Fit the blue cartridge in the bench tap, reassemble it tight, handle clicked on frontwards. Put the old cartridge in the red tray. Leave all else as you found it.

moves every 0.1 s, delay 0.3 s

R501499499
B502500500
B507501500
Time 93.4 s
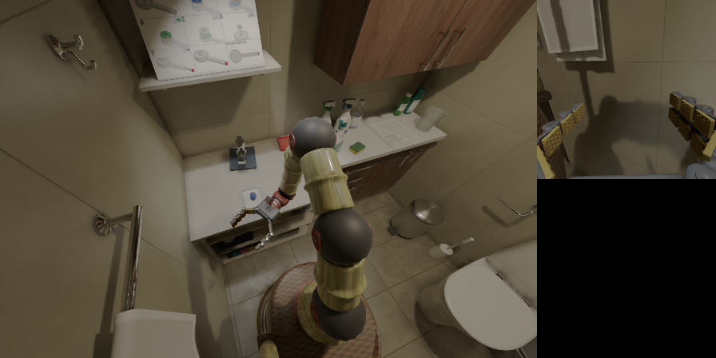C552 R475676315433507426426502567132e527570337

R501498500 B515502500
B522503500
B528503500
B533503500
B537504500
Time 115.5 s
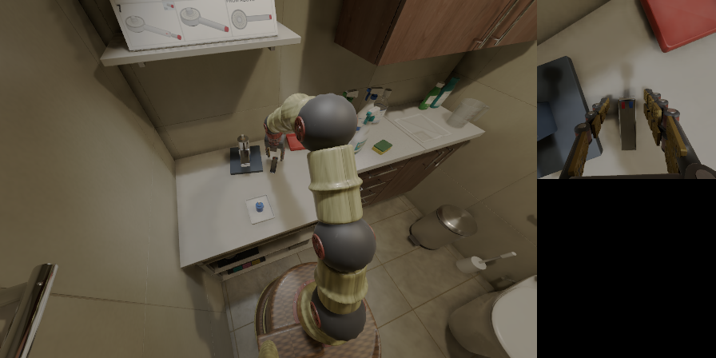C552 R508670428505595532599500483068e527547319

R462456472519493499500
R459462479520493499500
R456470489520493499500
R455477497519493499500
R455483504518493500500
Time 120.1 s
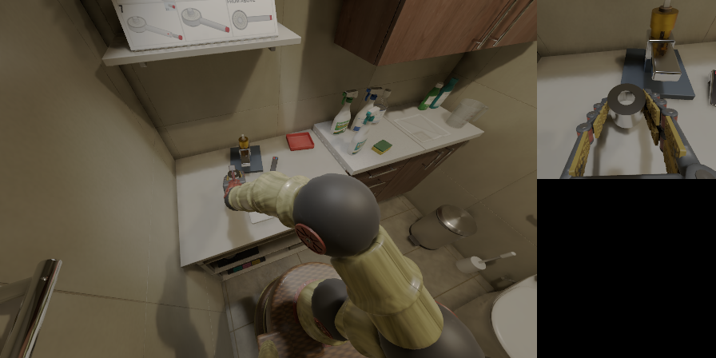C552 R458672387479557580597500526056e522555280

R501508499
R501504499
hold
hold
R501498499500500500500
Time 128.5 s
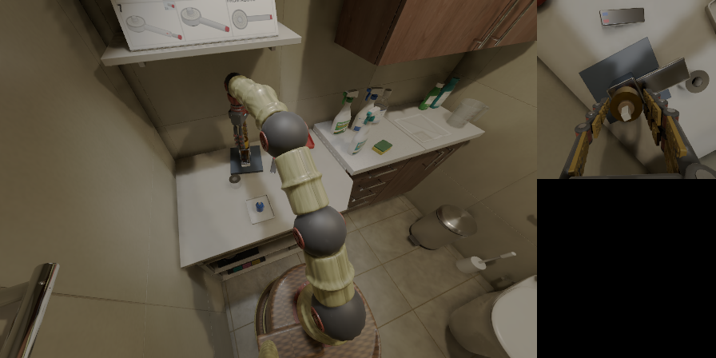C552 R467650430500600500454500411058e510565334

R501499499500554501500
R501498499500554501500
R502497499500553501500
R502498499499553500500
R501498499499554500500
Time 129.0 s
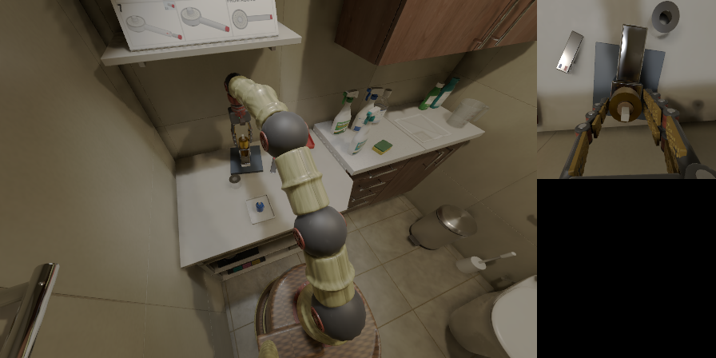C552 R467650430500600501401500489058e510565334

R501499499500554501500
R501498498500554501500
R502498498500553500500
R501497499500553500500
R501499499500554500500
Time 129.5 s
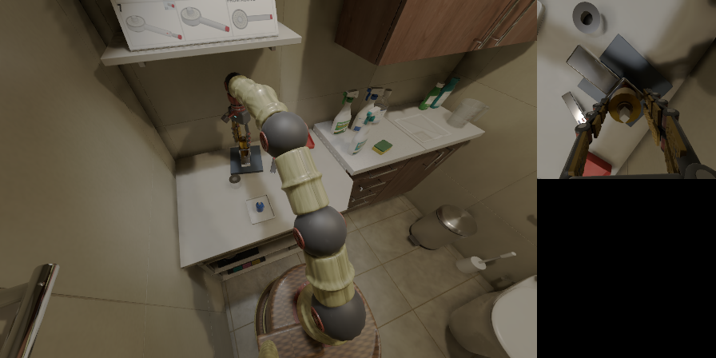C552 R467650430500600500435500576058e510565334

R501498499500554501500
R501498499500554501500
R502498499500553500500
R502498499500553500500
R501499499500550500484
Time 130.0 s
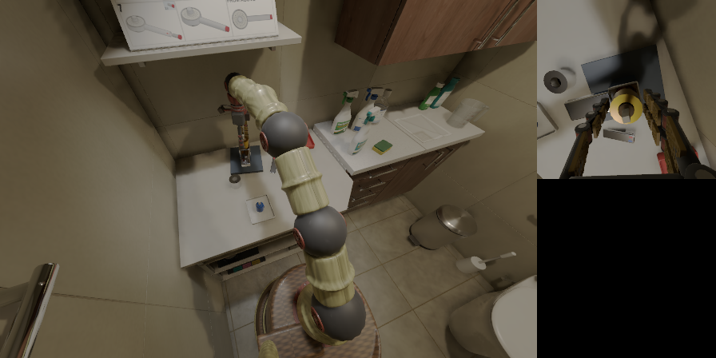C552 R467649430500600500527500596058e510565334

R501498498500533501500
R501498498500514501500
hold
hold
R501499499500499500500
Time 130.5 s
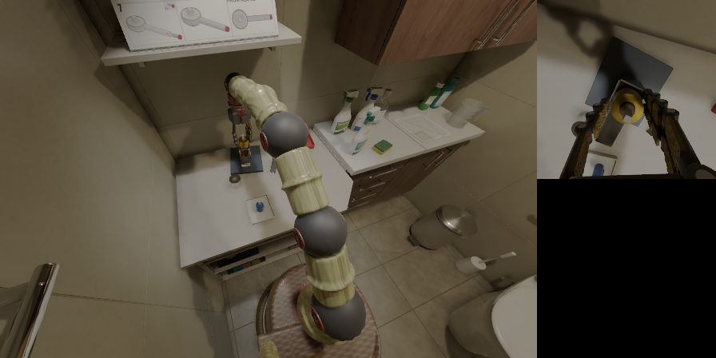C552 R467649430499600500582500558056e510565334

R500499499500494500500
R500499499500475500500
R500499499500455500500
R500499499501444500500
R501499499501442500500
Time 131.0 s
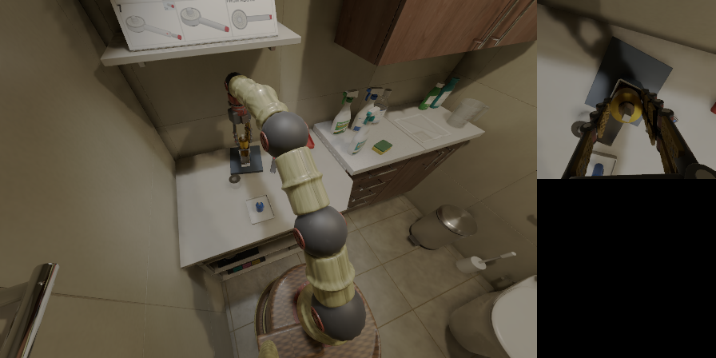C552 R467649430500600500573500569049e510565334

R501499499501442500500
R501499499501442500500
R501499499501442500500
R501499500501442500500
R501499500501442500500
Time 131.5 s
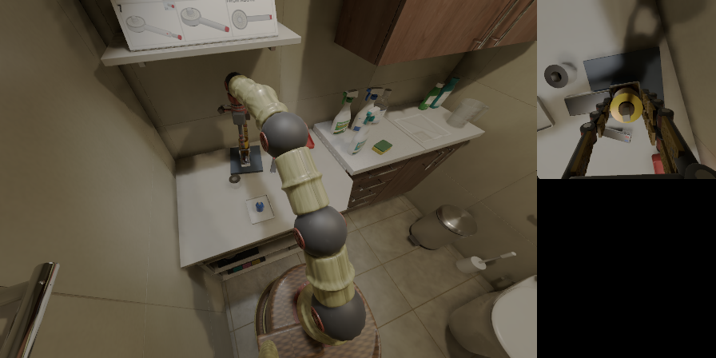C552 R467649430500600500479500598049e510565334

R501499500501442500500
R500499500501442500500
R500499500501442500500
R500499500501442500500
R500499501501442500500
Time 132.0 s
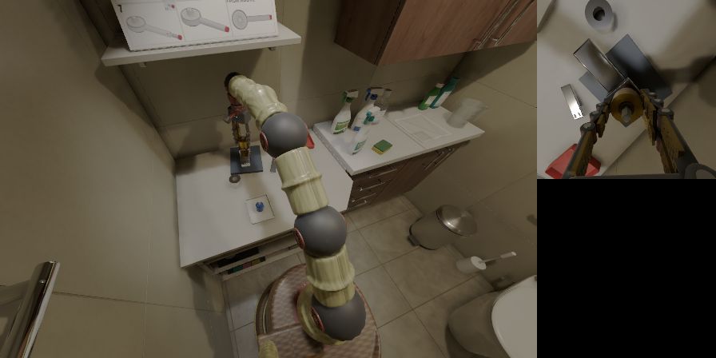C552 R467649430500600500405500531049e510565335

R500499501501442500500
R500499500500442500500
R499499500501442500500
R499499500501442500500
R499499500501442501500
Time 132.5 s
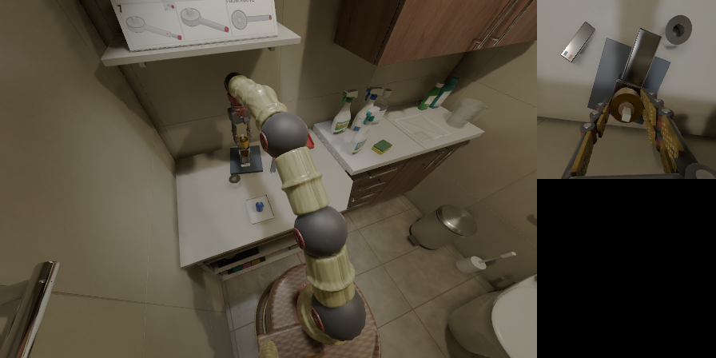C552 R467649430500600500426500433049e510566335

R499499500501442500500
R499499500501442500500
R499499499501441500500
R499499499500441501500
R499499499500442501500
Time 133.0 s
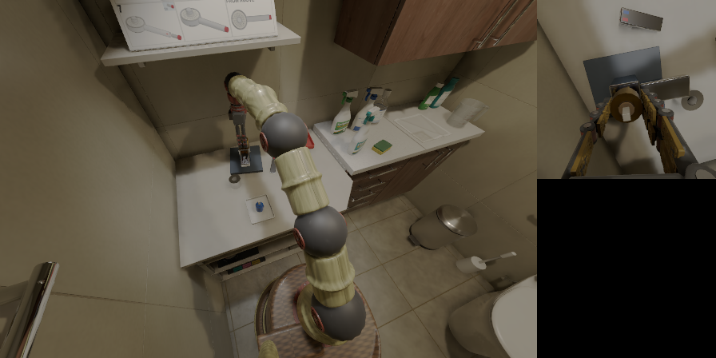C552 R467649430501600500520500402049e509566334

R499499499500442501500
R499499499501442500500
R499499499501442500500
R499499499500446500510
R500499499500465501500
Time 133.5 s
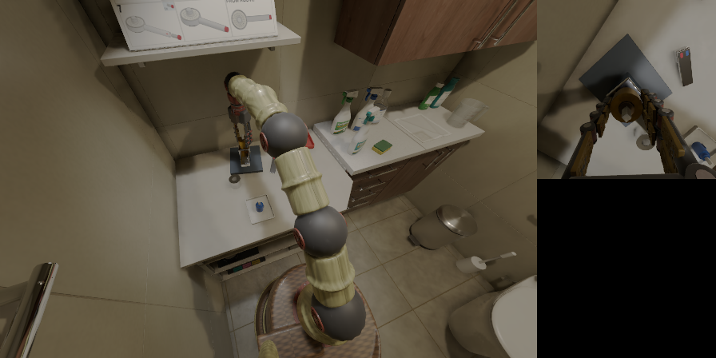C552 R467649430500600500595500469049e510565334

R500499499500485501500
hold
hold
hold
hold
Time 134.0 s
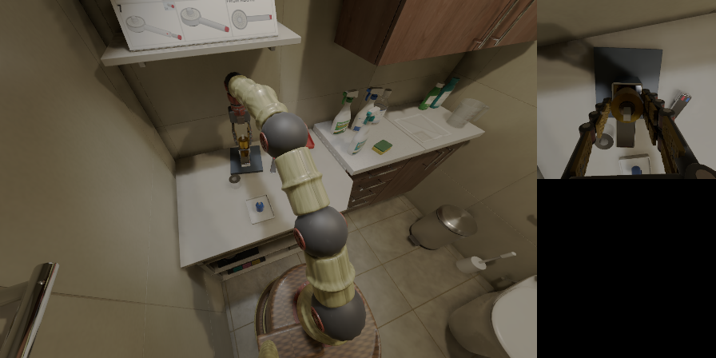C552 R467649430500600500598500522057e510565334

hold
hold
hold
R501498499500522500500
R501498499500544500500
R501498499500553500500
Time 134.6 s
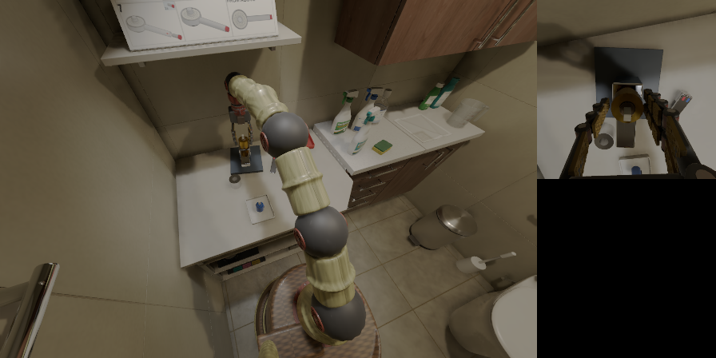C552 R467649430499600500598500522059e510565334

R501498499500553500500
R502498499500554500500
R502498498500554501500
R502498498500554501500
R501498499500554500500
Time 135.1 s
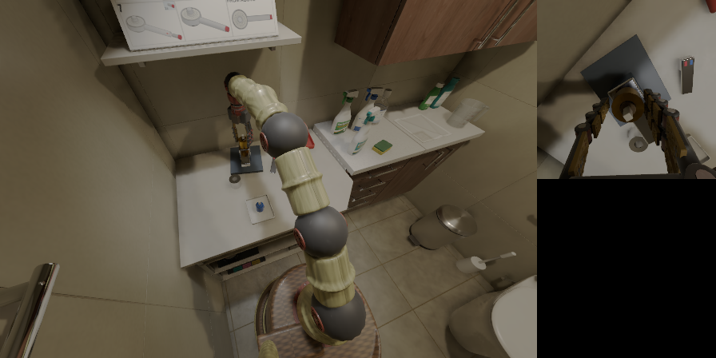C552 R467649430500600500584500446059e510565334

R501499499500553500500
R501499499500553501500
R502498499500554501500
R502497499500554500500
R501498499499554500500
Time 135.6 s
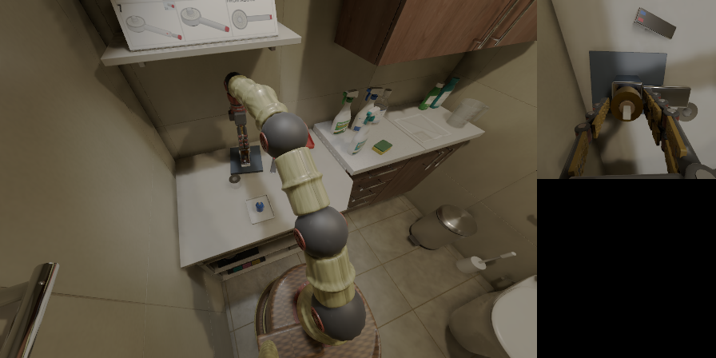C552 R467649430500600501502501400059e510565333

R500499499499554501500
R501499499500554501500
R502498499500553500500
R502497498500553500500
R501498499500554500500
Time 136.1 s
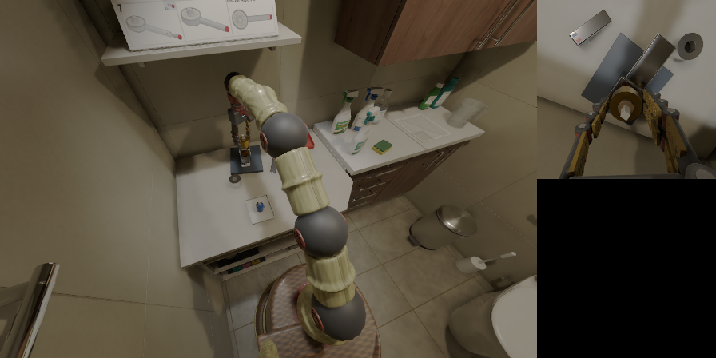C552 R467649430500600500418500443059e510565334

R501499499500554501500
R501499499500554501500
R502498498500554501500
R502498499500553500500
R502498499500553500500
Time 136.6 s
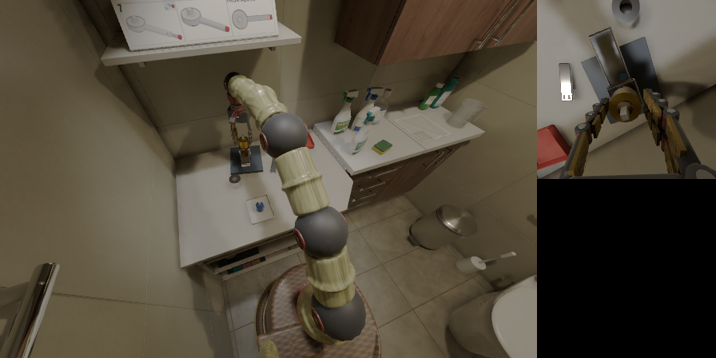C552 R467649430500600500407500537059e510565334

R501498499500554501500
R501498498500554501500
R501498499500554501500e497504506
R501498499500553500500
R501498499500553500500
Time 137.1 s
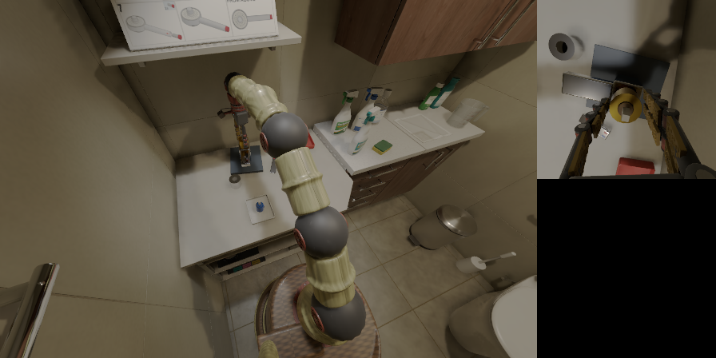C552 R467649430500600501479499598059e510565333

R501499498500554501500
R501498499500551501484
R502498499500533501500
R502498499500514500500
hold
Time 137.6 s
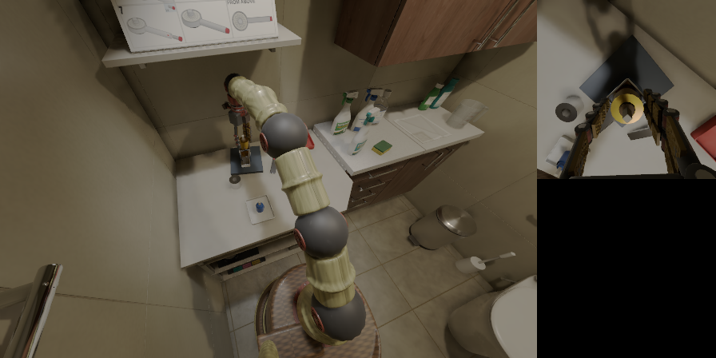C552 R467650430500600500569500572059e510565334

R501498499500499500500
hold
R500499499500495500500
R500499499500476500500
R500498499500455500493
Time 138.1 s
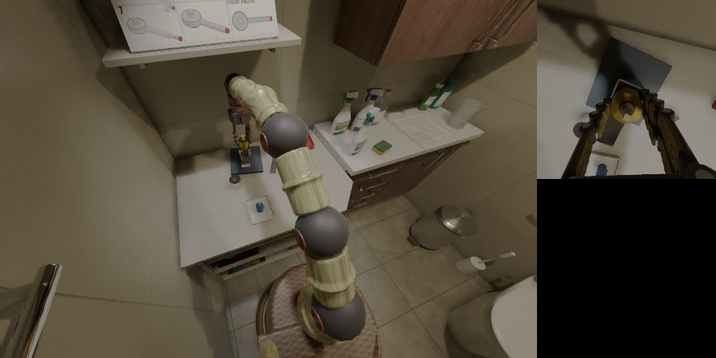C552 R467650430500600500582500557049e510565334

R500498499500444500504
R501498499500442500500
R501498499501441500500
R501498499501441501500
R501498499500442500500
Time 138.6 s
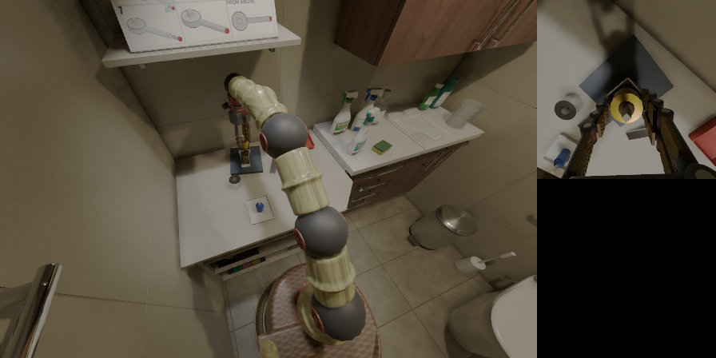C552 R467650430500600500532500595049e510566334

R501498499501442500500
R500498500501442500500
R500498500500442500500
R500498500500443500500
R500498500500443500500
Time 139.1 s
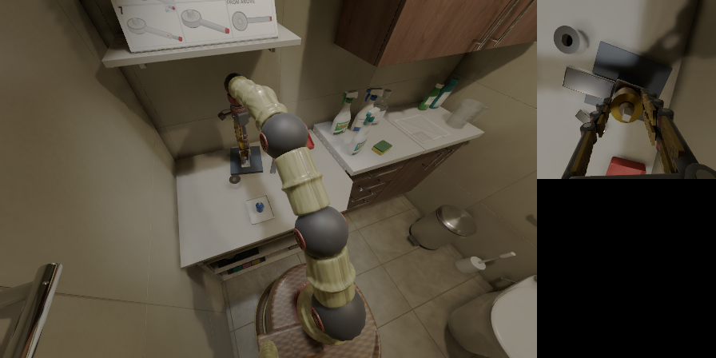C552 R467650430500600500433500574049e510566334

R500498500500442500500
R500498500501442500500
R500498500501443500500
R500498500501443500500
R499498500501442500500
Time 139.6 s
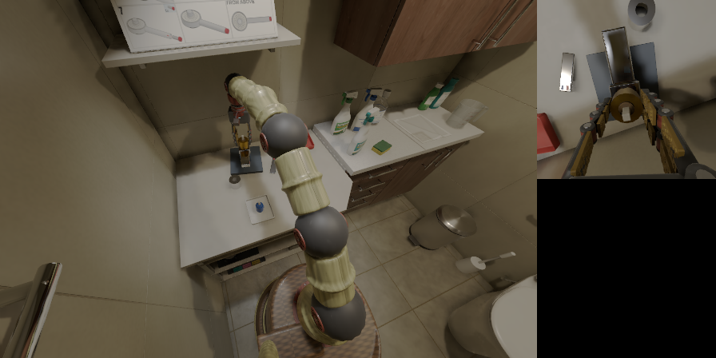C552 R467650430500600500402500479049e510566334

R499498500501442500500
R499498500501442500500
R499498500501442500500
R499498500501443501500
R499498499501443501500
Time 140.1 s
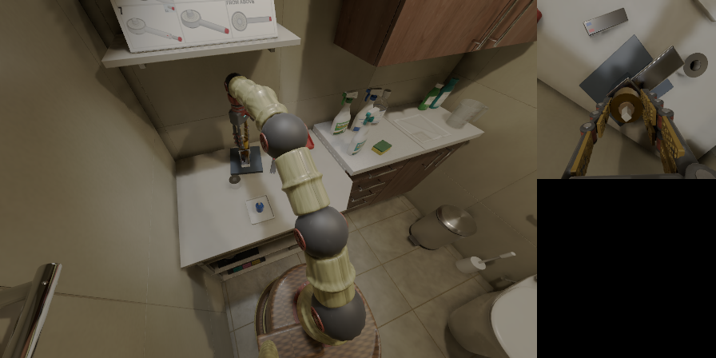C552 R467650430500600500469500405049e510566334

R499498499501442501500
R499498499501442500500
R499498499501442500500
R499498499500442501500
R499498499500443501500
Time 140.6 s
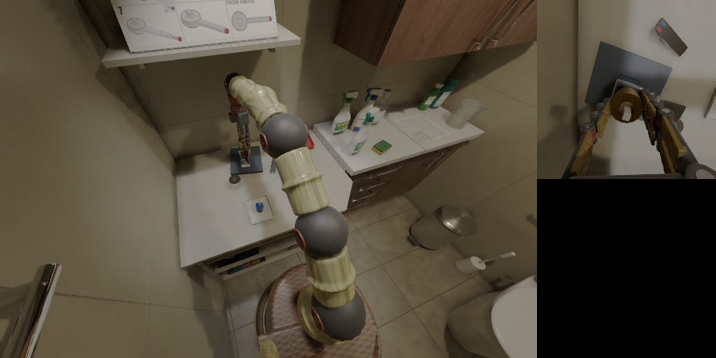C552 R467650430500600500567500426049e510566334

R500498499500447501510
R500498499501465501500
R500499498501485501500
hold
hold
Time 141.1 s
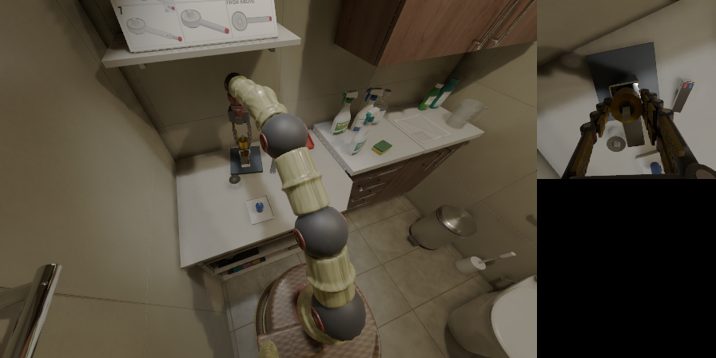C552 R467650430500600500599500515049e510566334

hold
R500498499
hold
hold
hold
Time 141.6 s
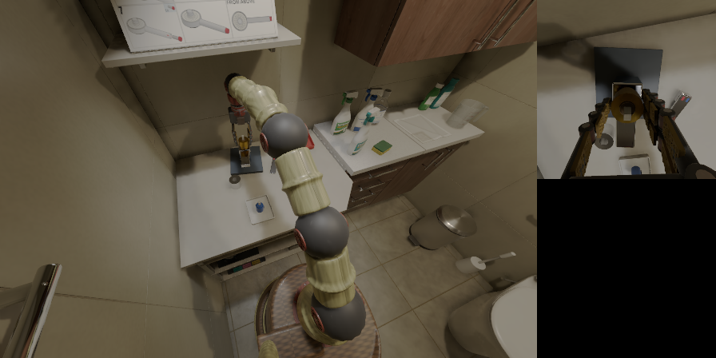C552 R467650430500600500598500522058e510566334

hold
hold
R501498499500522500500
R501498499500544500500
R501498498500553500500
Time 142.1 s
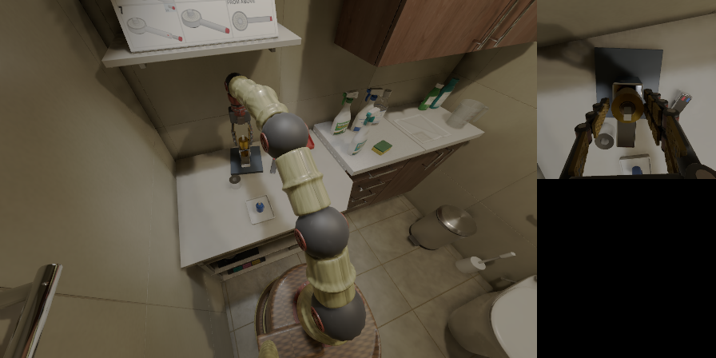C552 R467650430499600500598501521059e510565334

R502499498500553500500
R502498499500554501500
R501498499500554501500
R501498499499554501500
R501499499499553500500
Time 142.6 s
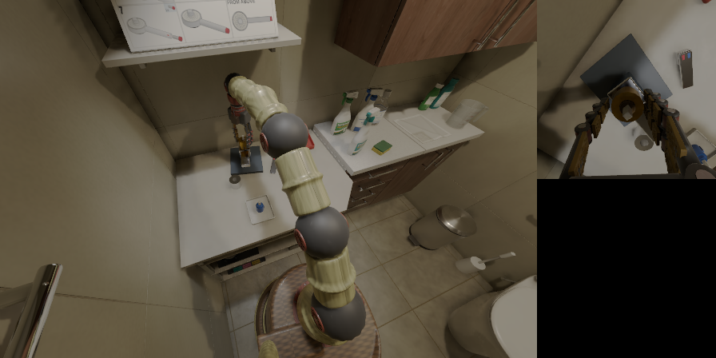C552 R467650430500600501578501437059e510565333

R502498500500553500500
R502498499500554500500
R502498498500554500500
R501498498500554501500
R501498499500554501500
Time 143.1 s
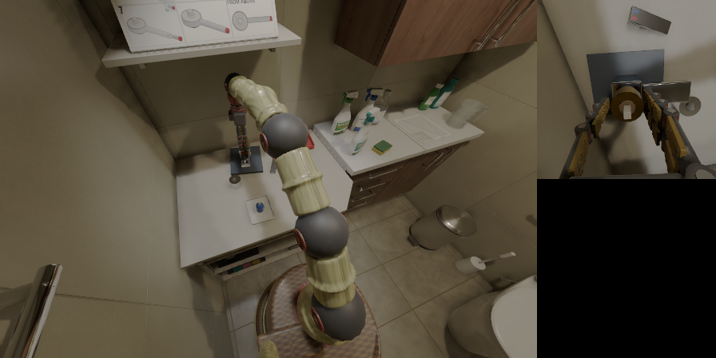C552 R467650430500600500491500400059e510566334

R501498499500554500500
R501498499499553500500
R501498499500553501500
R502498499500554501500
R502498498500554500500
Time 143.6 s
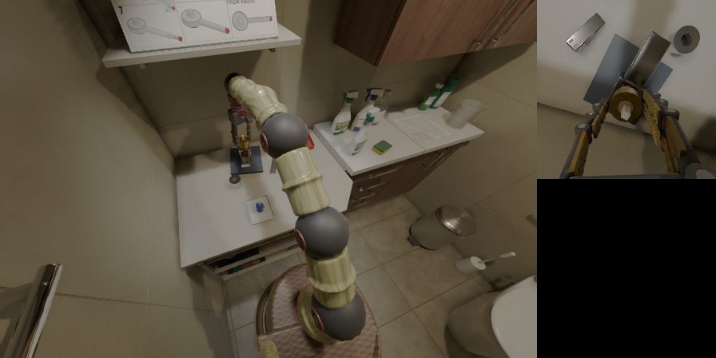C552 R467650430500600500413500452059e510566334

R501498499500553500500
R501499499500553501500
R502499499500554501500
R502498499500554501500
R501497499500554500500
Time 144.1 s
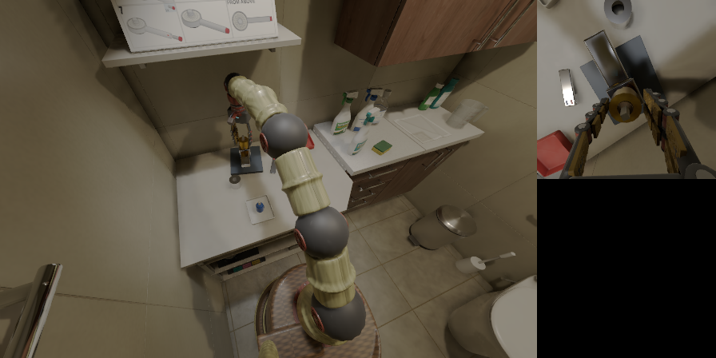C552 R467650430500600501411500545059e510566334

R501498499500554500500
R501499499500553501500
R501498499500553501500
R502497498500554501500
R501498498500554501500
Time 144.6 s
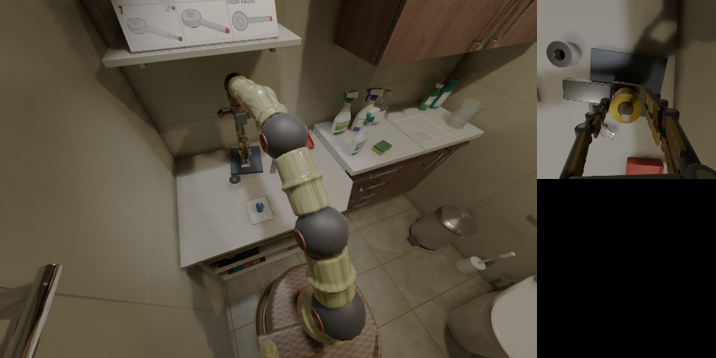C552 R467650430500600500488500599059e510566334

R501499499500554500500
R501499499500550500477
R501498499500533500500
R502497499500514501500
R502498499500504501500
